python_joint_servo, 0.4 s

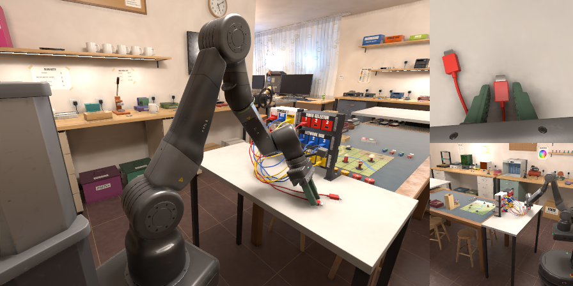R joints 18 37 102 -47 41 109, 473 -295 17, -1 -50 -86, -100 2 0, 31. Torso joints 330. Base. Camera -196 -368 399, 78 55 -30, 58 -82 0
arm.servo_j([0.316, 0.642, 1.789, -0.817, 0.719, 1.906])
arm.gripper.move(0.031)
torso.move(0.330)
base.move(0.000, 0.000, 0.000)

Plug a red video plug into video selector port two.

arm.servo_j([0.315, 0.642, 1.787, -0.814, 0.722, 1.903])
arm.gripper.move(0.000)
